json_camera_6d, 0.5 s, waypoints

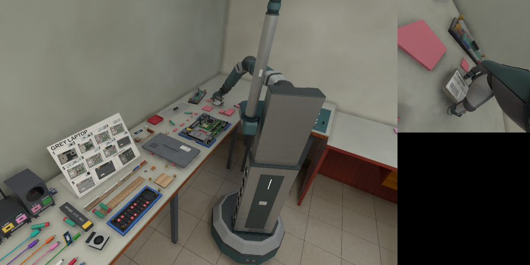R 169 -265 1953, 19 63 75, -72 -44 54, 56, tips 15 -2 124, 15 95 126, 6 43 74. Base. Camera 1737, 5 -81 -58
{"arm": {"position": [0.169, -0.265, 1.953], "rotation": [-0.671, 0.643, -0.370, -0.717, -0.435, 0.544], "gripper": 0.056, "thumb": [0.015, -0.002, 0.124], "index": [0.015, 0.095, 0.126], "middle": [0.006, 0.043, 0.074]}, "base": [0.000, 0.000, 0.000]}

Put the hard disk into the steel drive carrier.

{"arm": {"position": [0.169, -0.265, 1.953], "rotation": [-0.671, 0.643, -0.369, -0.717, -0.435, 0.545], "gripper": 0.027, "thumb": [0.015, 0.013, 0.124], "index": [0.015, 0.082, 0.126], "middle": [0.006, 0.044, 0.073]}, "base": [0.000, 0.000, -0.001]}
